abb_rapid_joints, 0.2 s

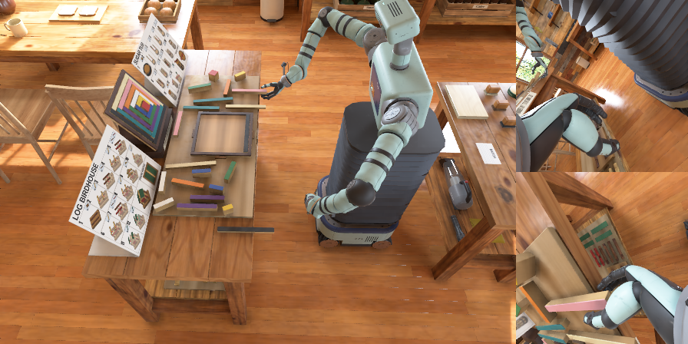R joints 75 72 -107 108 -1 -40 -56, 568 -291 822, 97 24 -1, 0 -3 -100, 41, tips 12 12 105, 18 66 105, 3 66 105. L joints 57 70 -108 94 -10 20 31, 349 290 644, 14 -4 -99, -1 100 -4, 39, tips 12 -13 104, 18 -65 106, 3 -65 106. Torso joints 220. Base. Camera 546 1141 2048, 2 -60 -80, -100 -3 -1
T_ROB_R: MoveAbsJ [75.1,72.2,-107.2,107.5,-0.9,-40.2,-56.5], vmax, fine, tool0;
T_ROB_R: g_MoveTo 41.2;
T_ROB_R: Set_thumb [12.1,12.4,104.6];
T_ROB_R: Set_index [17.9,66.1,105.4];
T_ROB_R: Set_middle [3.5,66.2,105.3];
T_ROB_L: MoveAbsJ [57.3,70.5,-107.8,94.5,-10.3,20.2,31.3], vmax, fine, tool0;
T_ROB_L: g_MoveTo 38.5;
T_ROB_L: Set_thumb [12.2,-13.5,104.4];
T_ROB_L: Set_index [18.1,-64.7,105.7];
T_ROB_L: Set_middle [2.9,-64.6,105.6];
Set_torso [219.8];
Set_base [0.0,0.0,0.0];

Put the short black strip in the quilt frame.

T_ROB_R: MoveAbsJ [74.8,72.4,-107.1,108.2,-1.1,-40.7,-56.3], vmax, fine, tool0;
T_ROB_R: g_MoveTo 41.4;
T_ROB_R: Set_thumb [12.2,12.2,104.6];
T_ROB_R: Set_index [17.8,66.3,105.4];
T_ROB_R: Set_middle [3.5,66.3,105.3];
T_ROB_L: g_MoveTo 38.4;
T_ROB_L: Set_thumb [12.4,-14.1,104.4];
Set_base [0.0,-0.1,0.0];
